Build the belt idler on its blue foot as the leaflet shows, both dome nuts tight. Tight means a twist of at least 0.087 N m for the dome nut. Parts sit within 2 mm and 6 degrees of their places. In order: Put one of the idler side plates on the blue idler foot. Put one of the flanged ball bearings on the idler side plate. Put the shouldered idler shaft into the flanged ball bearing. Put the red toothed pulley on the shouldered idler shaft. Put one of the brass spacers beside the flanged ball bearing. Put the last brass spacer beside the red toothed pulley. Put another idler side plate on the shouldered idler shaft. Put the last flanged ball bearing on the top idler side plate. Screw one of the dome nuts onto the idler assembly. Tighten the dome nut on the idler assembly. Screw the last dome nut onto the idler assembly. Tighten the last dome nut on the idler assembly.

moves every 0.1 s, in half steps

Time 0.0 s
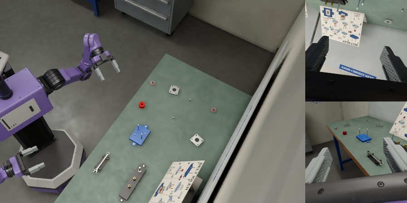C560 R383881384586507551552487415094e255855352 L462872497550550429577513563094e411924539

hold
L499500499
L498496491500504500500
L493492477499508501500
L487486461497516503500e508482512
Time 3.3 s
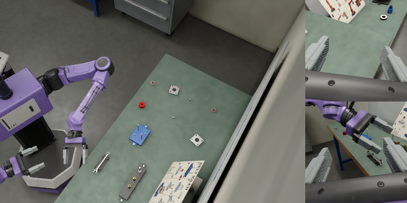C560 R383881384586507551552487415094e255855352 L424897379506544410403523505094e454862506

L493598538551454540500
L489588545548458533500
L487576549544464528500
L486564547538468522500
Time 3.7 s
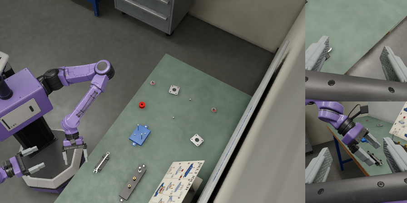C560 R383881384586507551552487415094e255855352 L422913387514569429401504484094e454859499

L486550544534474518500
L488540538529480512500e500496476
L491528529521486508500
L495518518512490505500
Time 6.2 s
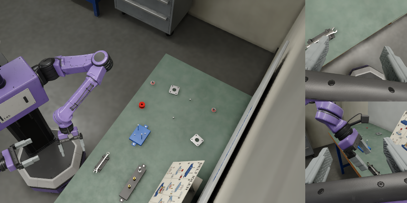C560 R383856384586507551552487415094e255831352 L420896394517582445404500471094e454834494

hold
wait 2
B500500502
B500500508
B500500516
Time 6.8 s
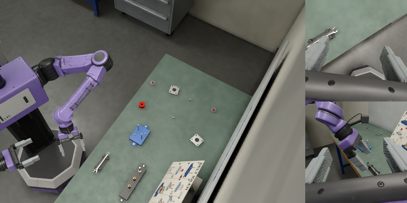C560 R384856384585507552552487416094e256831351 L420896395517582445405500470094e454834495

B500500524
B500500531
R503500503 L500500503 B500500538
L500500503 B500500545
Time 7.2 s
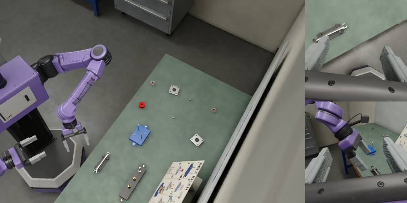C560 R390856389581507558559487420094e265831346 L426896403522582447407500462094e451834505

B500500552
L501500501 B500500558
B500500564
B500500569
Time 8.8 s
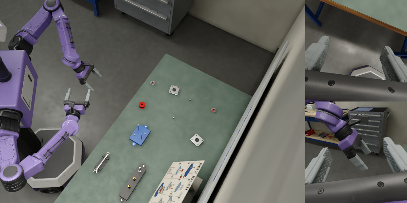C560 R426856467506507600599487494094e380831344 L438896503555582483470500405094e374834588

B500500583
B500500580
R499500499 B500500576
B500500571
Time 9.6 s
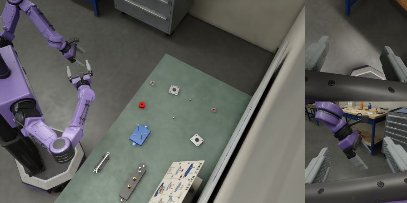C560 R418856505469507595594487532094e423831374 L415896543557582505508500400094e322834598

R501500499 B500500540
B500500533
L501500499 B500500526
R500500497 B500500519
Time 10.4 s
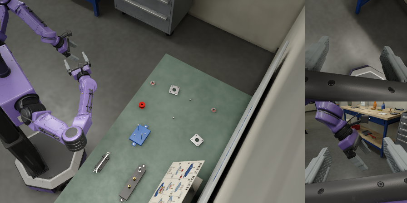C560 R412856516457507590589487544094e433831386 L405896554556582512521500402094e309834597

B517500472
L506502500 B523499462
R507502502 B528499452
B533498444
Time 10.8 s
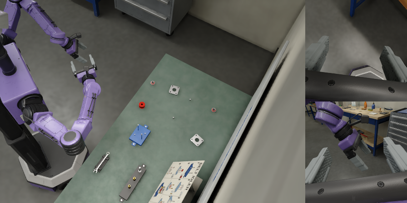C560 R424856512466507594593487535094e432831380 L420896550557582507511500401094e329834602

B538498437
R502500496 B542497430
L503500497 B546497425
B549496419
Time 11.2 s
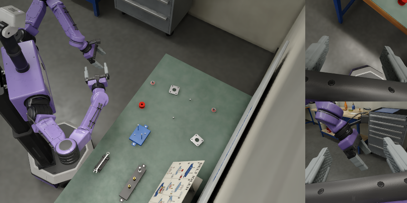C560 R442856502482507598597487519094e427831370 L445896540558582497495500400094e370834607

B551496417
B552496414
B553496415
B552496413
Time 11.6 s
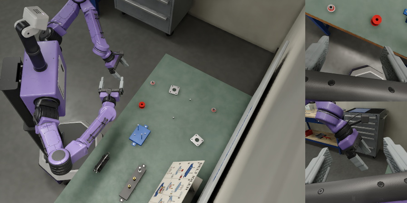C560 R469856481508507599599487493094e420831358 L482896517555582482468500405094e421833603

B551496415
B549496418
B547496423
B544497428
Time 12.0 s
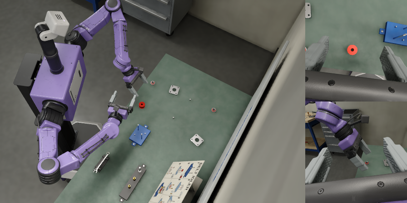C560 R486856457531507595594487470094e410831349 L507896489549582470447500415094e468833586

B540497436
B535498443
R497498503 B530498450
L497498503 B525498460
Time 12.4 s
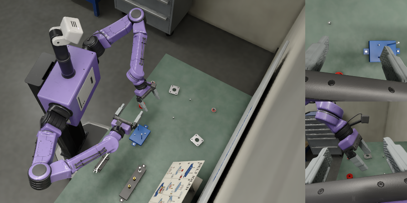C560 R495856437547507588588487454094e402831344 L521896465543582462434500425094e499833568

R497498503 B519499469
B513499481
B506499490
R497498505 L497498505
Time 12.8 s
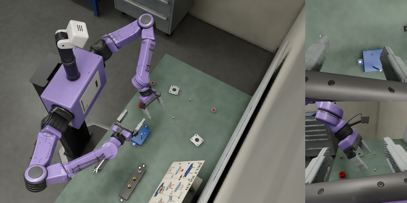C560 R498856429552507585585487449094e399831342 L526896456540582459429500430094e510833560

hold
hold
hold
hold
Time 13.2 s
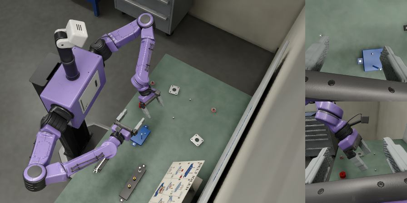C560 R497856430552507585585487449094e399831342 L525896456541582459429500430094e509834560

hold
hold
hold
L487508485499500499500 B500500500
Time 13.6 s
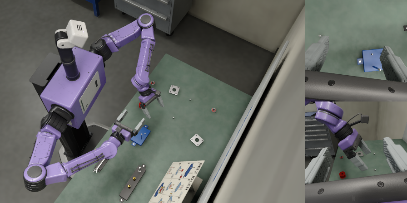C560 R498856430552507585585487449094e398831342 L525896456540582459429500430094e510834560

L474520467497500497500
L457534445497500497500
L450538435496500496500
L451538439495502497500
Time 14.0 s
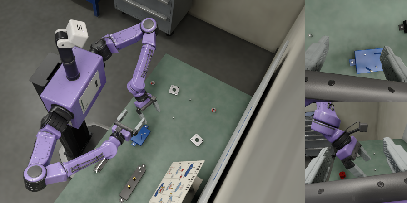C560 R498856430553507585585487449094e398831342 L519901448542581458429501430094e514833550

L460532452495502497500
L476520473
hold
hold
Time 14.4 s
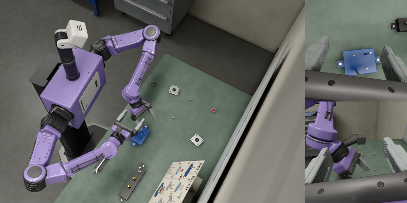C560 R498856430553507585585487449094e398831342 L514905442543579456428500430094e517834541

hold
hold
R508512488500508503497 L500500500
R517524477500518506492
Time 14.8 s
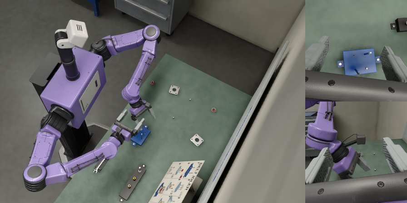C560 R498856429553507584584487448091e398831342 L514905442543579456428500430094e517834541

R529542464499528511500
R536552453499536514496
R542560444498540515500
R542560444498542515495
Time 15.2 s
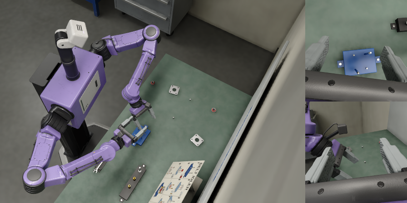C560 R504865422568512572573493432082e396837341 L514905442543579456428500430094e517834541

R536556450496538517500
R527552455496534517500
R523548456496532517496
R520552453496534520500
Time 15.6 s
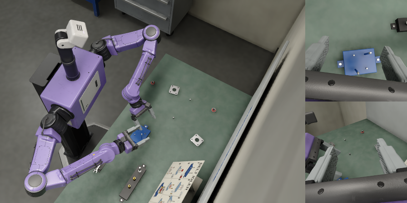C560 R509873414579519558559498419073e395848340 L514905442543579456428500430094e517834541

R516554449496538522496
R513554448494538527500
R507552451495536528496
R503552455494534529500
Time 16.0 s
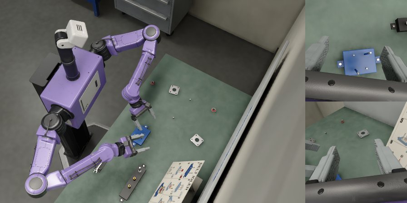C560 R512884404586535536538503407065e394852340 L514905442543579456428500430094e517834541

R498552459494532532497
R494550460494532532500
R491548460495530534496
R487550461494530535500
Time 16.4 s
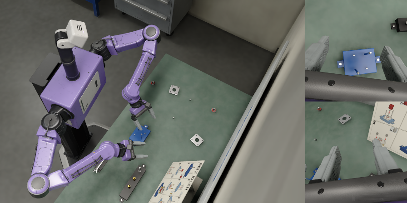C560 R511893397583552518518506402058e397851339 L514905442543579456428500430094e517834541

R485548462495528537497
R485546462495530537500
R485546462494528535497
R484546464494528535500
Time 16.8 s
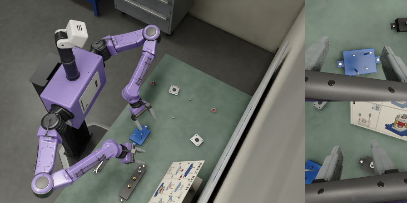C560 R509902390572570503499505400052e402850339 L514905442543579456428500430094e517834541

R484550466495526534500
R486554472495524528500
R491550481496516520500 L510502499
R494534490 L533508498
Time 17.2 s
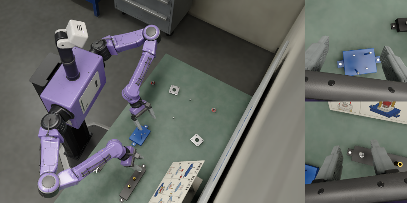C560 R506911385558581491485500401052e409849340 L514905442543579456428500430094e517834541

R499514496498504504497 L561516494
R500502500500502500497 L590524490501500501500
L610530488501500501497
R500500500500500500497 L621532486501500501500
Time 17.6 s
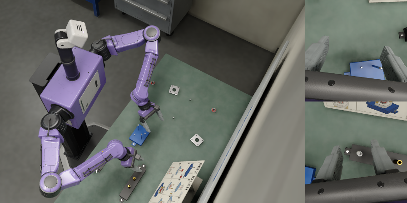C560 R506913384557582490483500401052e410849340 L528909440542580456428500430091e517838542

R500500500500500500497 L624532486501500501500
L624530486501500501500
L624532486501500501500
L624530486
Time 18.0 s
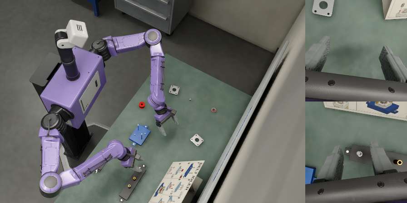C560 R506913384557582490483500401049e410849340 L550914438541581458428500430091e519842539

L623532485501500501497
L623530485
L623530485501500501497
L623530485
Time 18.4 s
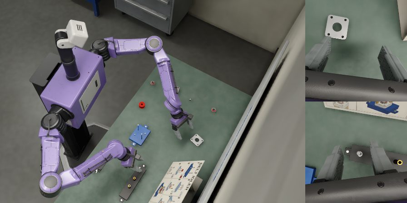C560 R506913384557582490483500402049e410849340 L572920435540582458428500430086e520847531

L611534487
L587542490
L556542494
L529528496
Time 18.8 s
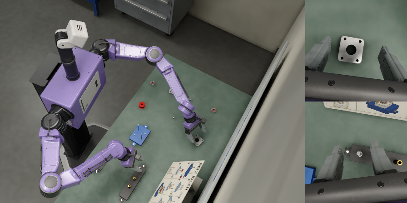C560 R506913384557582490483500401049e410849340 L588926433540582459428500431086e520856521

hold
hold
L499498499500500500500
hold
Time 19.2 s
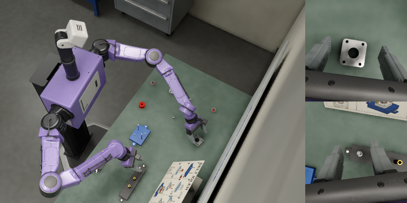C560 R506913384557582490483500401049e410849340 L590929433540582458428500430086e520857519

hold
hold
L500528500500500500492
L500554500
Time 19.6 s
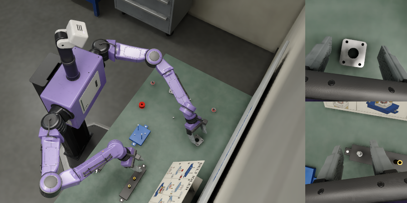C560 R506913384557582490483500401049e410849340 L590929433540582458428500430078e520857519

L500572500
L500564500
L500542500
hold
